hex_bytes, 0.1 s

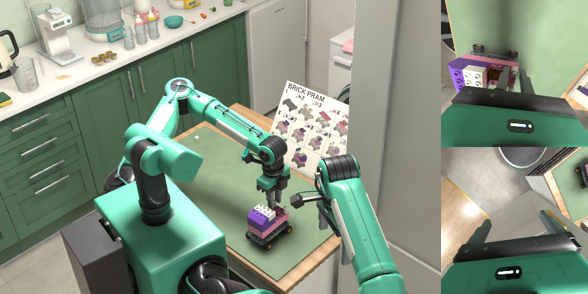R 191 962 933, 0 100 0, -28 0 96, 110. L 78 1211 1367, 0 100 0, 71 0 70, 24. Base. Camera 1314, -5 58 81, 100 8 0

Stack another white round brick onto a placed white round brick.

8008008008008008000008067F87F3800800800C77800800800
